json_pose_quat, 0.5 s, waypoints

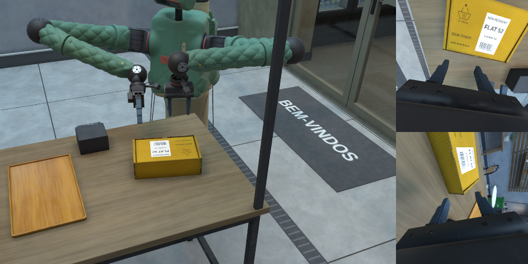R 738 14 134, 78 30 -54, 51 20 84, 60. L 759 190 198, 1 0 -100, 36 -93 0, 60. Base. Camera 2167 572 1036, -82 -18 -54, -22 97 2
{"right": {"position": [0.738, 0.014, 0.134], "rotation": [0.271, 0.496, 0.725, 0.393], "gripper": 0.060}, "left": {"position": [0.759, 0.190, 0.198], "rotation": [0.002, 0.983, 0.181, 0.003], "gripper": 0.060}, "base": [0.000, 0.000, 0.000]}

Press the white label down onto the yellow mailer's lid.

{"right": {"position": [0.739, -0.030, 0.166], "rotation": [0.240, 0.511, 0.749, 0.348]}, "left": {"position": [0.728, 0.223, 0.233], "rotation": [0.000, 0.983, 0.181, 0.001]}}
